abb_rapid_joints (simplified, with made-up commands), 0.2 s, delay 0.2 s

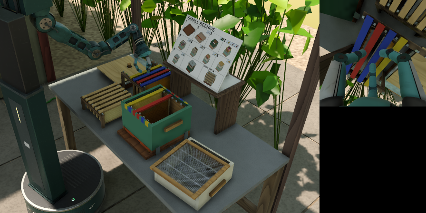R joints 20 40 72 -54 -98 -112, 517 -292 205, -7 -22 -97, 23 95 -23, 38, tips 0 -27 153, 23 14 153, -23 14 153. Torso joints 696. Base. Camera -912 -1509 1360, 63 49 -61, 62 -79 1
MoveAbsJ [20.4,39.7,71.7,-53.7,-98.4,-112.0], v10, fine, tool0;
g_MoveTo 37.5;
Set_thumb [0.0,-27.1,152.9];
Set_index [23.5,13.6,152.5];
Set_middle [-23.4,13.5,152.7];
Set_torso [696.1];
Set_base [0.0,0.0,0.0];

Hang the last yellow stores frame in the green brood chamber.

MoveAbsJ [14.9,45.6,57.5,-52.8,-96.7,-101.5], v300, fine, tool0;
g_MoveTo 37.3;
Set_index [22.8,13.1,152.5];
Set_middle [-22.7,12.7,152.6];
